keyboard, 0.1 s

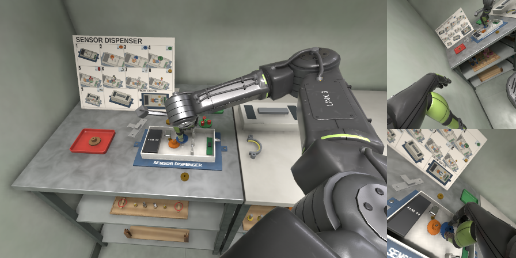R -40 476 444, -1 100 0, 6 0 100, 4, tips 15 32 125, 16 60 126, 6 44 69, -10 41 61, -21 40 55. L -480 265 -124, 0 100 0, 7 0 -100, 96, tips 15 12 123, 21 -106 124, 4 -106 125, -13 -107 122, -28 -104 102. Base. Head -36 45. Camera 1340, 0 71 71, 100 0 0

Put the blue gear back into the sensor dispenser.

R> f2 x4
